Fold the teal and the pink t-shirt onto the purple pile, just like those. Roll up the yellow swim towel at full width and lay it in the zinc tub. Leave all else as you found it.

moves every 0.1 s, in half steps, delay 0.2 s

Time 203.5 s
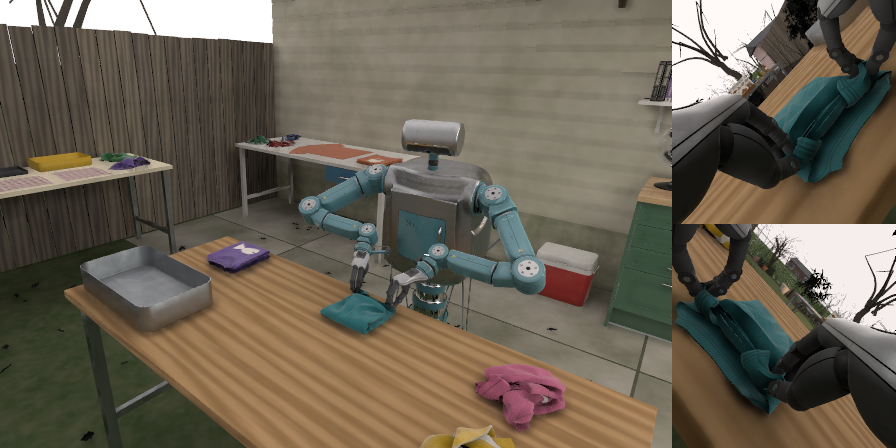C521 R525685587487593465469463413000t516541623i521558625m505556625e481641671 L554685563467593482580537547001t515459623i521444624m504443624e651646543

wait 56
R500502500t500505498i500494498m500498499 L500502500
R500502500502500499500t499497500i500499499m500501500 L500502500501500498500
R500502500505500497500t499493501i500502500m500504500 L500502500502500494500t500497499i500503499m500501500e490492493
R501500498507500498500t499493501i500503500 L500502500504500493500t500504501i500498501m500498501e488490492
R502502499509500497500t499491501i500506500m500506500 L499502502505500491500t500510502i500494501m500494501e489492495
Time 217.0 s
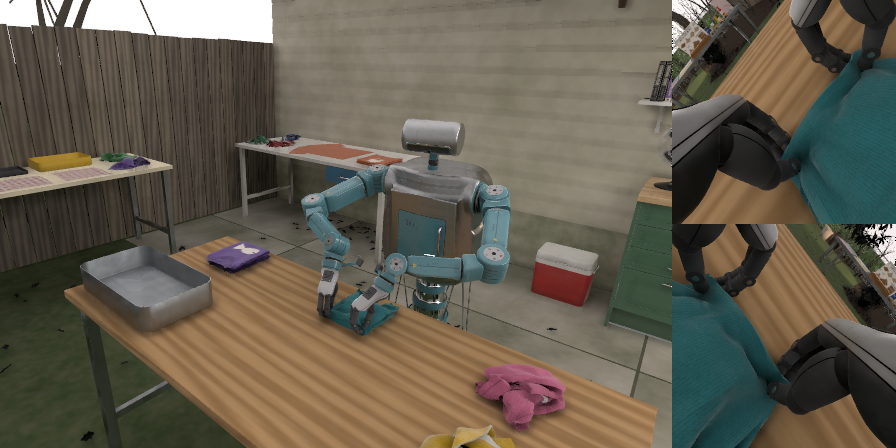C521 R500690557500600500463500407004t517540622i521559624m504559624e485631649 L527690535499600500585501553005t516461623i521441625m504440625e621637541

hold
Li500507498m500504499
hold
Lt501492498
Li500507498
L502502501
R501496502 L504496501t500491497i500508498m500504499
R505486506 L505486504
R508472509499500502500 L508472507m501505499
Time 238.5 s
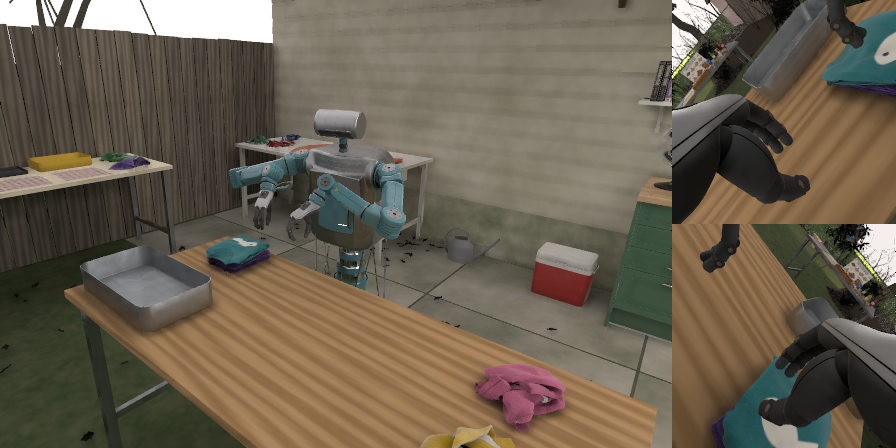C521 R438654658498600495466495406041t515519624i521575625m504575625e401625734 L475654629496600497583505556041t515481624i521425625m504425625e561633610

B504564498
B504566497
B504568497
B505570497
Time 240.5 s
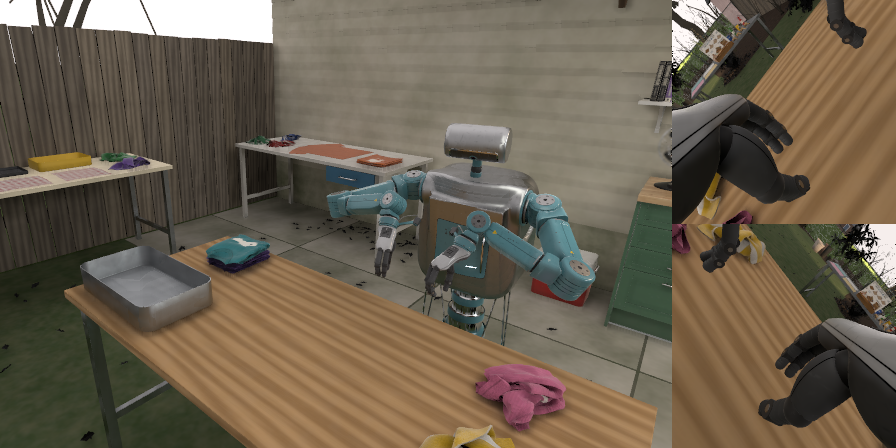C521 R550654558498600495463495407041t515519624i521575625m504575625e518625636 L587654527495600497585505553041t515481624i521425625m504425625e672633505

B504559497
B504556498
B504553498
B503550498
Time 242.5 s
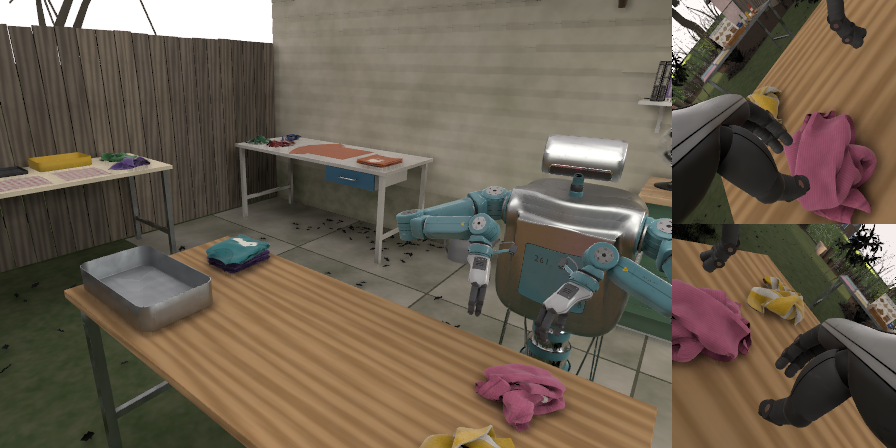C521 R602654509498600495461495408041t515519624i521575625m504575625e568625590 L638654478495600497586505551041t515481624i521425625m504425625e721633456

L479506467501510496500t500496500i500503500m500501500
L470510460501514496500t500498500i500502500m500502500
L467518455503516497500t500497500i500502500m500501500
L467524455503516497500t499500500m500502500
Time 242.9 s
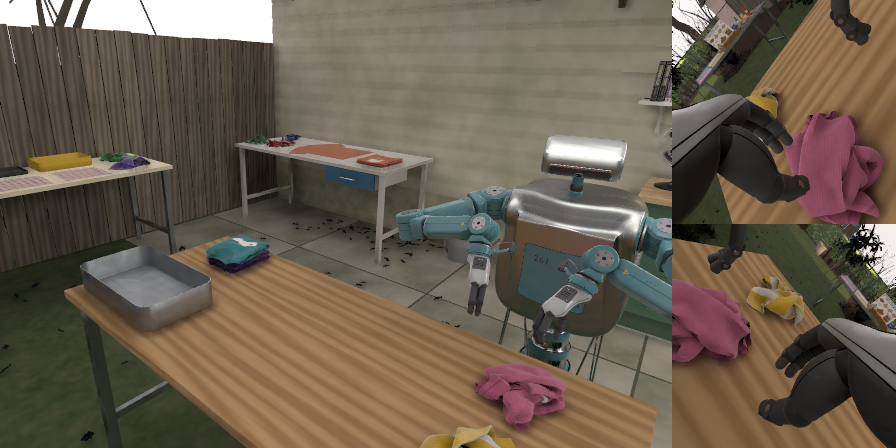C521 R602654509498600495461495408041t515519624i521575625m504575625e568625590 L635655473497600498589503546038t515479624i521427625m504425625e721633456

L469530457501516496500m500501500
L472532462501514498500t500501500
L472536467500514500500
L475540472500512500500
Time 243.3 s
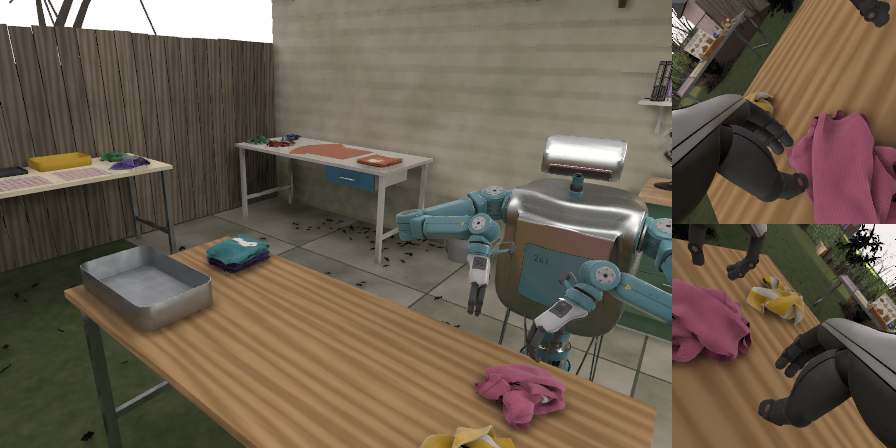C521 R602654509498600495461495408041t515519624i521575625m504575625e568625590 L628660463500600500594500535036t515479624i521428625m504427625e719633456

L478548477498510499500
L482554484498508501500
L490552491499504502500
L497544497
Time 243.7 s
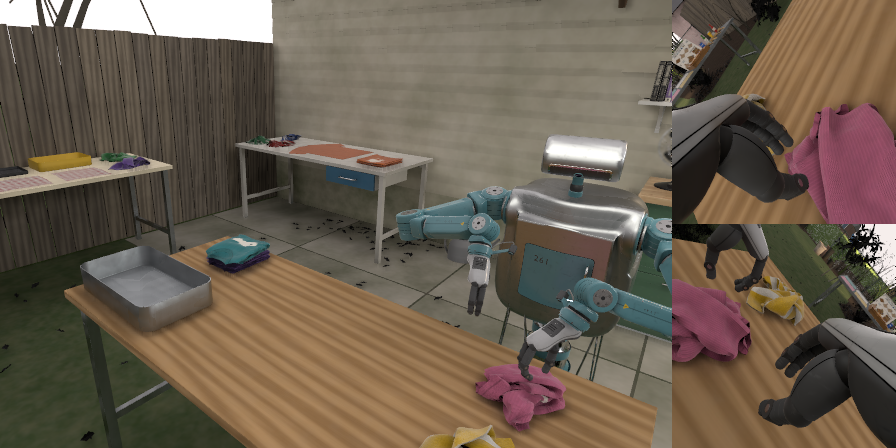C521 R602654509498600495461495408041t515519624i521575625m504575625e568625590 L623670458501600500596499527037t515479624i521428625m504427625e717637458

L499534502
L499524502
hold
L500504500
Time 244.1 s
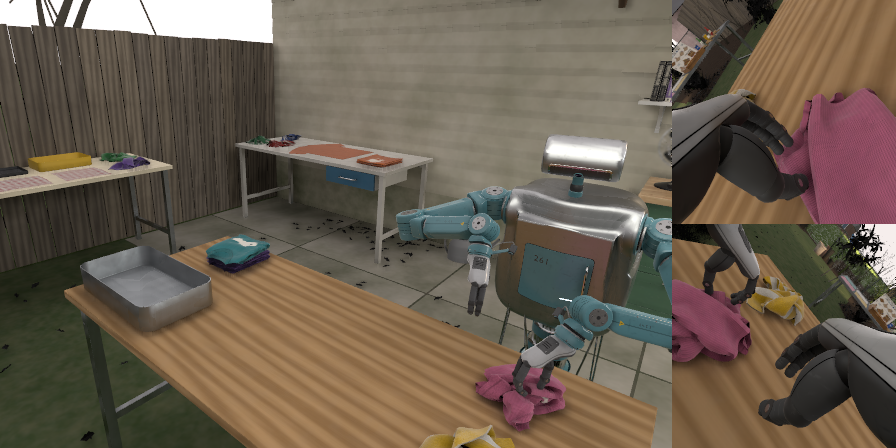C521 R602654509498600495461495408041t515519624i521575625m504575625e568625590 L622678457500600500597500526037t515479624i521428625m504427625e718640459

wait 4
L500498500
hold
hold
hold
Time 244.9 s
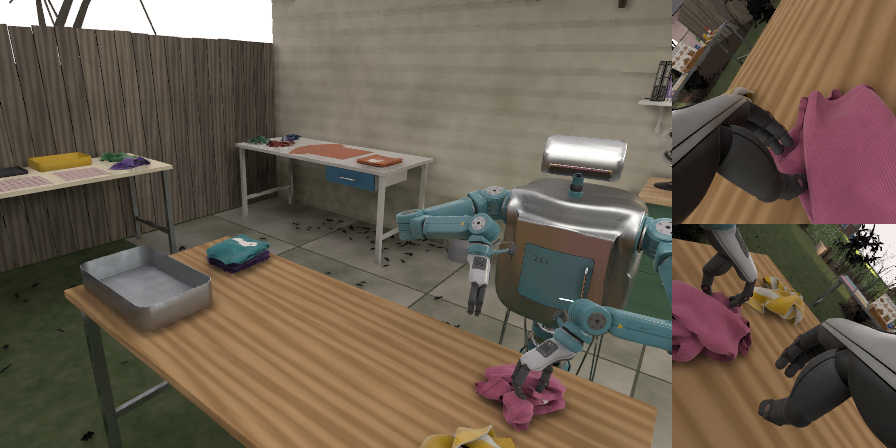C521 R602654509498600495461495408041t515519624i521575625m504575625e568625590 L622679457500600500596500526037t515479624i521428625m504427625e718641459

L501502498
L501506498t500498500i500501500m500502500
L502506501t500496500i500503500m500501500
Lt501491499i500506499m500503500
Lt501487497i499509498m500504499
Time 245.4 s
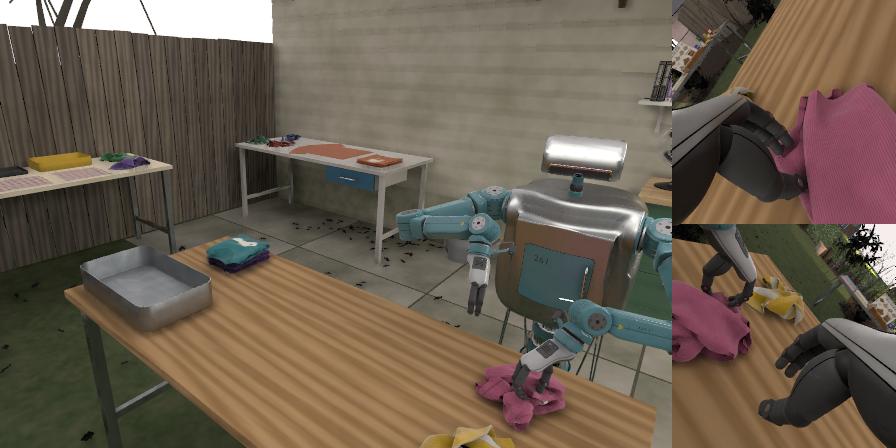C521 R602654509498600495461495408041t515519624i521575625m504575625e568625590 L622680457500600500596500526034t515478624i521429625m504429625e718641459

Lt501490498m500504499
Lt500492498i500505499m500504499
L501500498t500497500
Lt500497500i500503500m500503500
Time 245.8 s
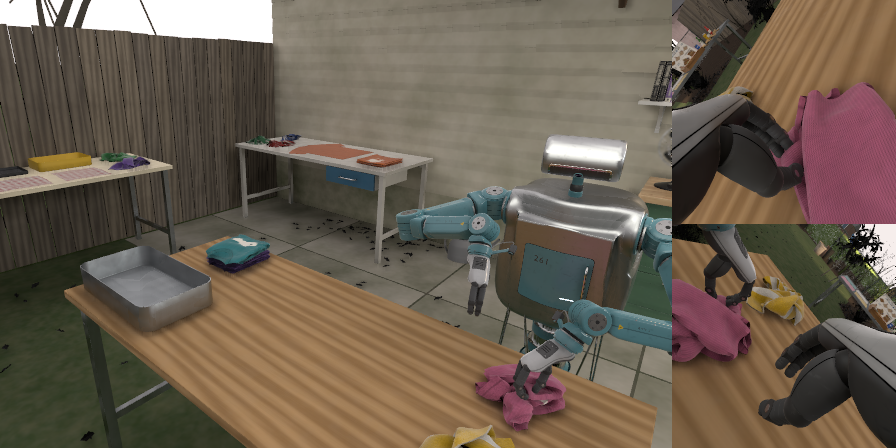C521 R602654509498600495461495408041t515519624i521575625m504575625e568625590 L622680457500600500596500526016t516466622i521437623m504433624e718641459

L502500499t500497500i500503500m500503500
Li500503500m500503500
Lt500497500i500503500m500503500
Li500503500m500503500
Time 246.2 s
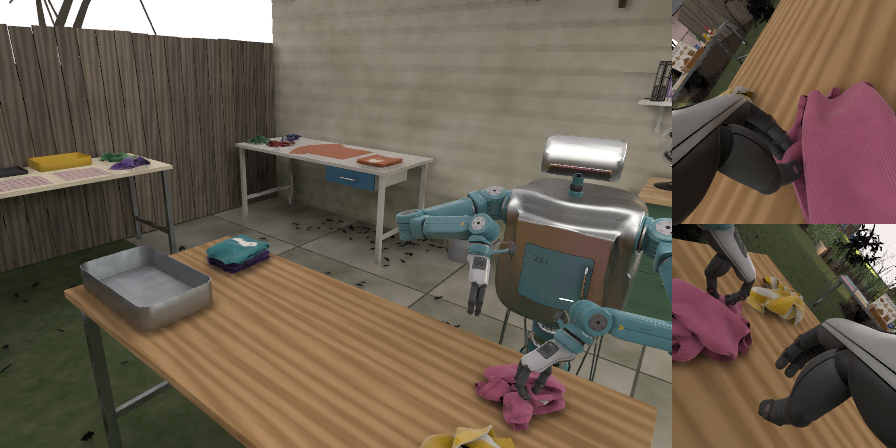C521 R602654509498600495461495408041t515519624i521575625m504575625e568625590 L623680457500600500596500526010t516463622i521441624m504436624e718641459

L500502500t500496499i500503499
L502502499t500496499i500503499m500503500
Lt500496499i500503500
Li500503500
Lt500496499m500502499
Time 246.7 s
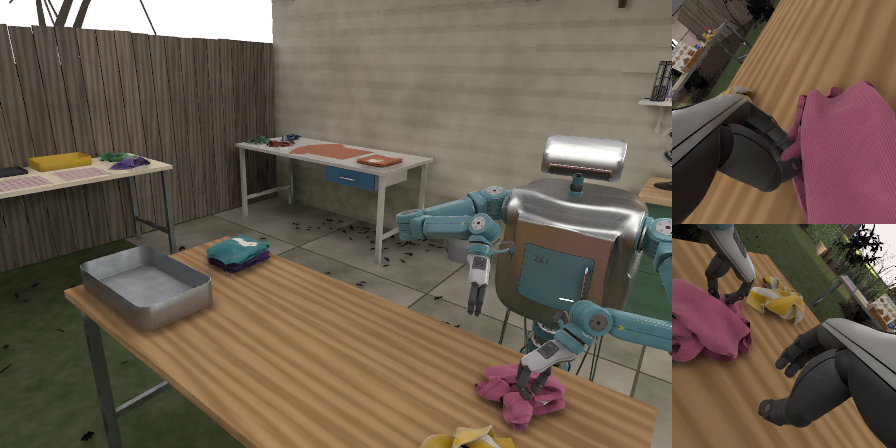C521 R602654509498600495461495408041t515519624i521575625m504575625e568625590 L623680457500600500596500526003t516460622i521443624m504440624e719641459

Lt500495498i500504498m500503499
L502500499
Li499504499
Lt500495499
Lm500501500
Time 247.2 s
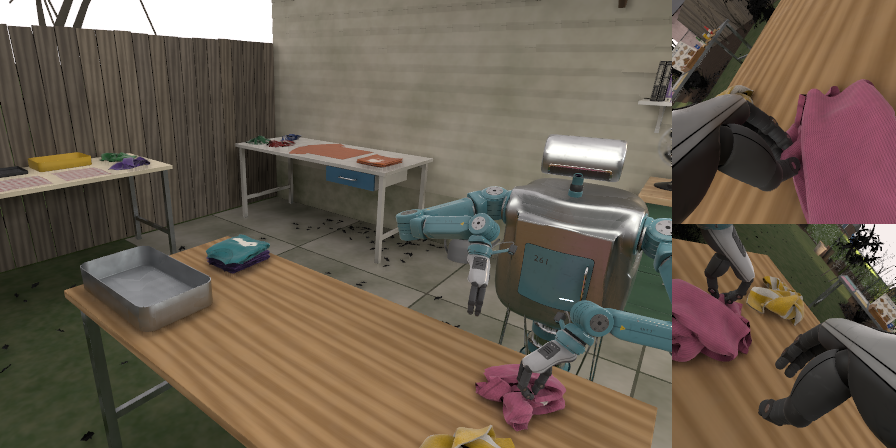C521 R602654509498600495461495408041t515519624i521575625m504575625e568625590 L623680457500600500596500526002t516460622i521444624m504443623e719641459

Li500505498
L502500501t500494498m500502500
L502500499i500506498
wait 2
Lt500493498
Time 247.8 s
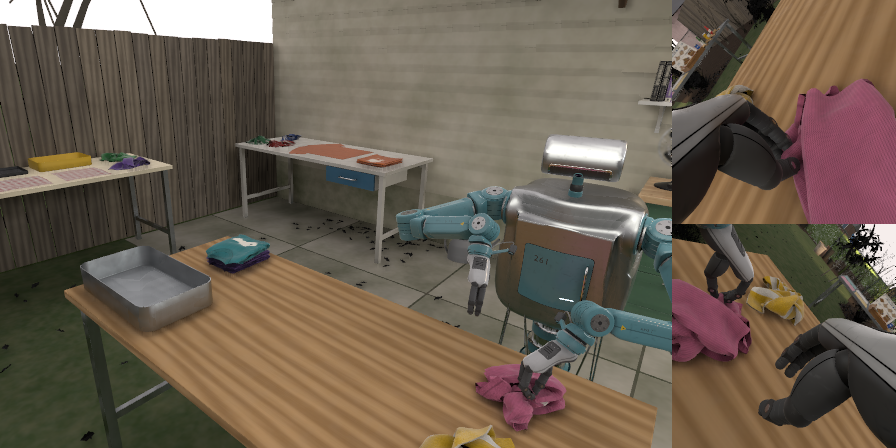C521 R602654509498600495461495408041t515519624i521575625m504575625e568625590 L624680457500600500596500526001t516459622i521444624m504444624e719641459

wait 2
L501488498i500507498m500502500
L501474496500498500500e498482491
L500454492500496500500
L501440490500496500500t500492497m500502499
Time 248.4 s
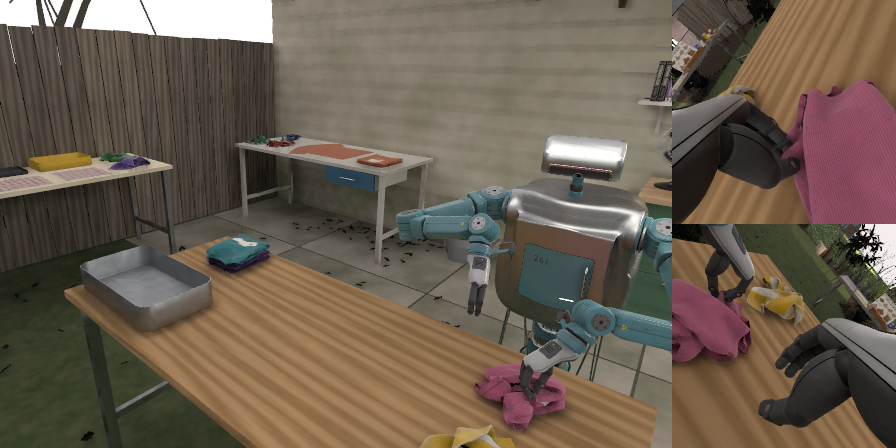C521 R602654509498600495461495408041t515519624i521575625m504575625e568625590 L624676456500600500596500527000t516459623i521444625m504445624e719639458

L501426490500494500500
L502420492500494500500
L504416495500494500500
L505416497499494502500
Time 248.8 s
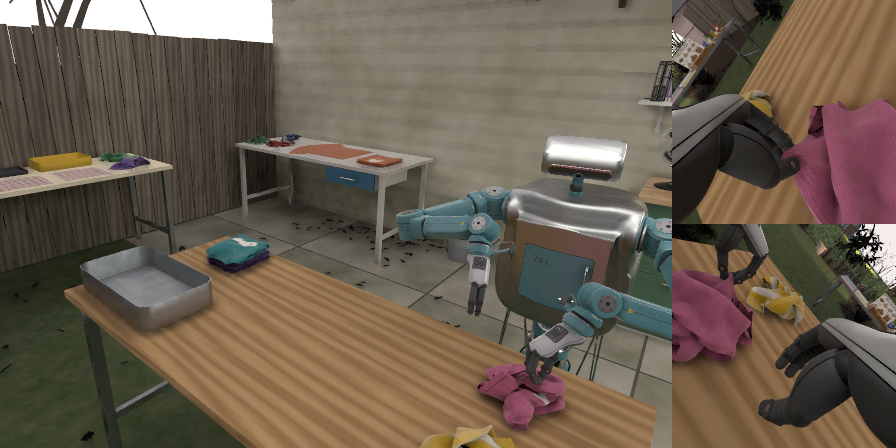C521 R602654509498600495461495408041t515519624i521575625m504575625e568625590 L624663454500600500595500531000t515459623i521444625m504445624e718633456

L505416497498492506500
L505418497498492508500
L507416498497492510500e500460492
L506416500495492509500
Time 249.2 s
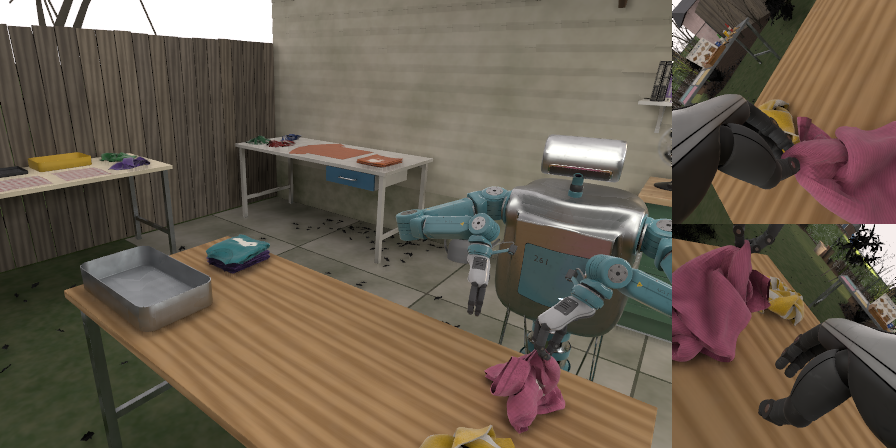C521 R602654509498600495461495408041t515519624i521575625m504575625e568625590 L625643453496600498593505536000t515459623i521444625m504445624e717626454

L506416500495492511500
L506418500494492513500
L507418498494492513500
L506418500494492513500
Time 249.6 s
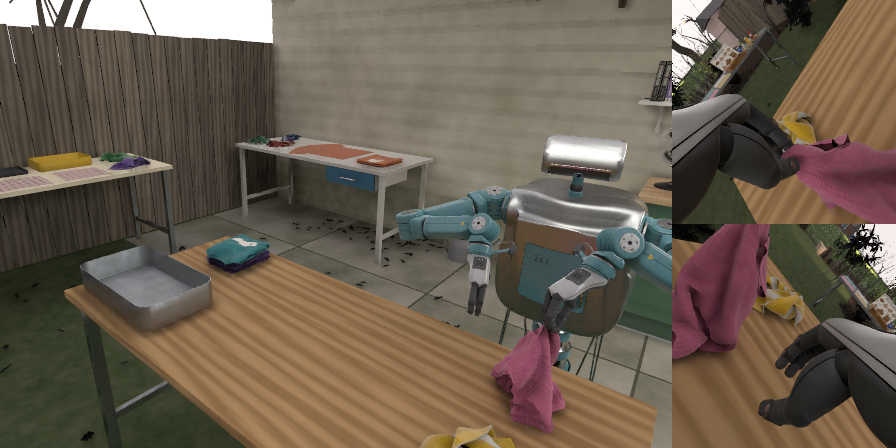C521 R602654509498600495461495408041t515519624i521575625m504575625e568625590 L626625453487599494590514541000t515459623i521444625m504445624e717618453

L504416501494492513500
L504416501494494513500
L504418499492494512500
L504418499492494512500
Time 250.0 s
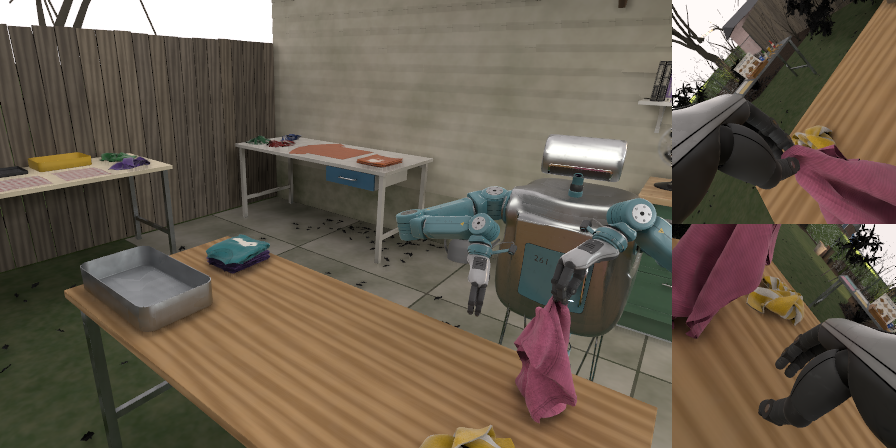C521 R602654509498600495461495408041t515519624i521575625m504575625e568625590 L627610453479597489586523545000t515459622i521444625m504445624e716611453

L502418499495494511500e495454503
L502418499495494511500
L502418499492494512500
L504416501492494512500
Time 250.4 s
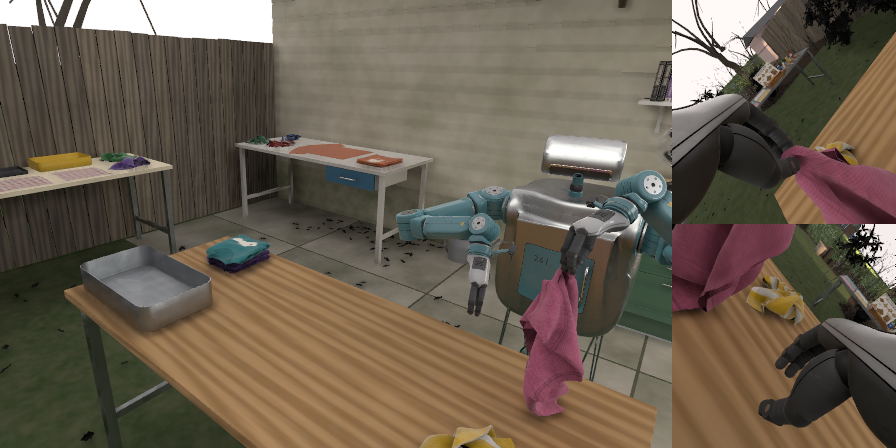C521 R602654509498600495461495408041t515519624i521575625m504575625e568625590 L627592452472595484582532547000t515459622i521444625m504445624e714601453

L504418501492494512500
L502418501492496512500
L502418501492496512500
L504418501492496512500
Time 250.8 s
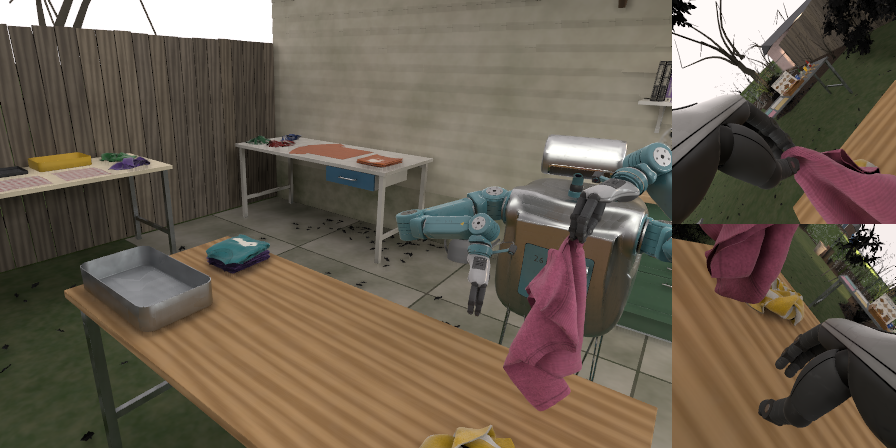C521 R602654509498600495461495408041t515519624i521575625m504575625e568625590 L628575452464591477577542548000t515459622i521444625m504445624e712593455

L504418501492496512500
L502418501492496512500
L502426501493496510500
L502438501493496510500
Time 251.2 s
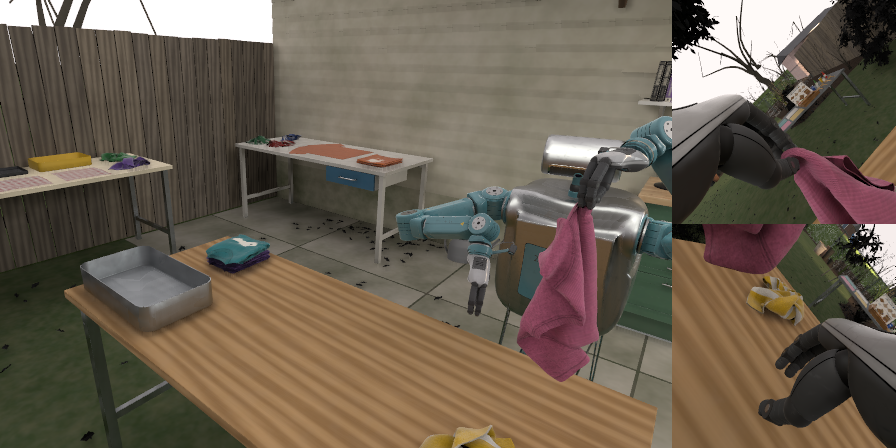C521 R602654509498600495461495408041t515519624i521575625m504575625e568625590 L628557452458586472571551548000t515459622i521444625m504445624e710584459

L500454500493498508500
L500470500496498505500
L500484500
hold
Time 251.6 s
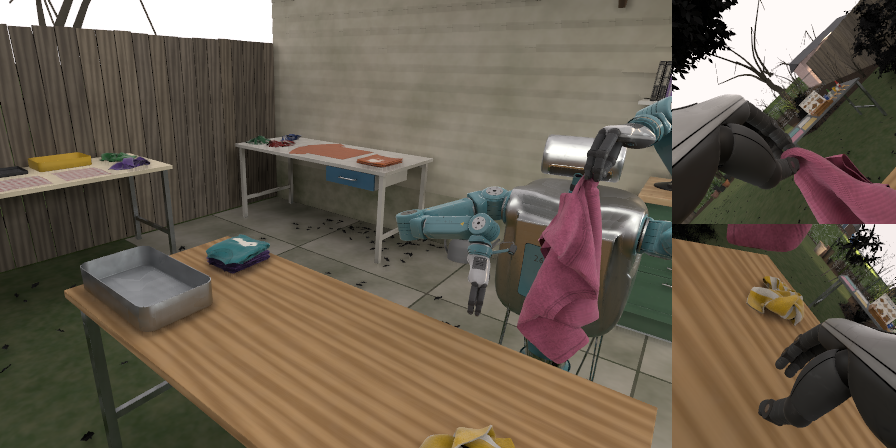C521 R602654509498600495461495408041t515519624i521575625m504575625e568625590 L628547452454582467567557547000t515459622i521444625m504445624e708578462

L500500500498500501500
hold
L500502500500500500500
hold
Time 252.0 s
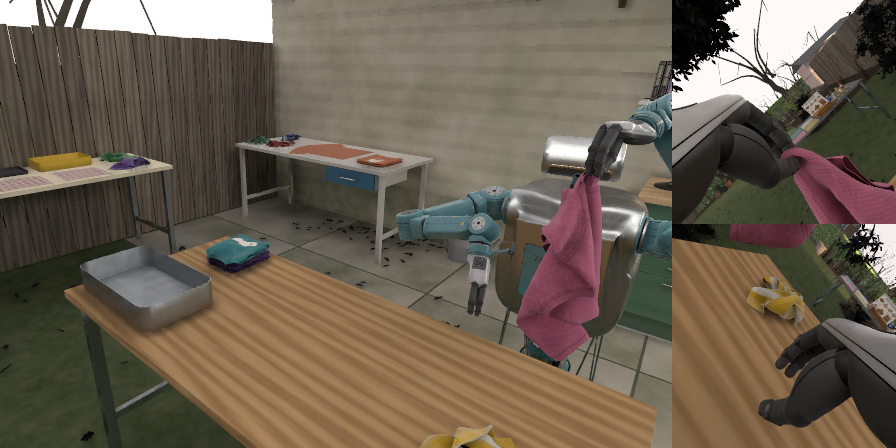C521 R602654509498600495461495408041t515519624i521575625m504575625e568625590 L628546452453582466567558547000t515459622i521444625m504445624e708578462

hold
hold
hold
hold
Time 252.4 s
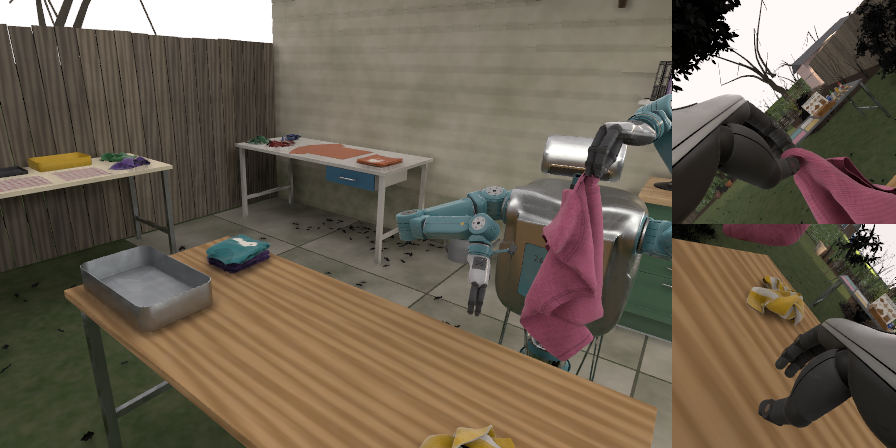C521 R602654509498600495461495408041t515519624i521575625m504575625e568625590 L628546452453582467567557547000t515459622i521444625m504445624e708578462

hold
hold
hold
hold
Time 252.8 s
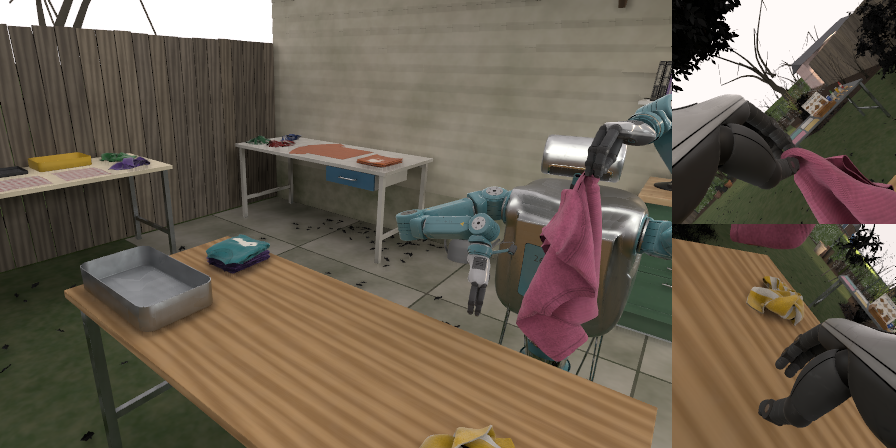C521 R602654509498600495461495408041t515519624i521575625m504575625e568625590 L628546452453582467567557547000t515459622i521444625m504445624e708578462

hold
hold
hold
hold
